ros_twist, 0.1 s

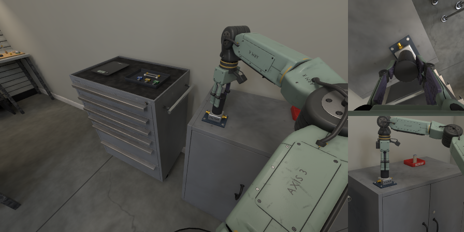R 807 1 113, 0 0 -100, -76 65 0, 46. Camera 237 27 459, 73 24 -64, 31 -95 0

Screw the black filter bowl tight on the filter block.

twist: {linear: {x: 0.000, y: 0.000, z: 0.000}, angular: {x: 0.00, y: 0.00, z: 1.06}}
gripper: {position: 0.061}
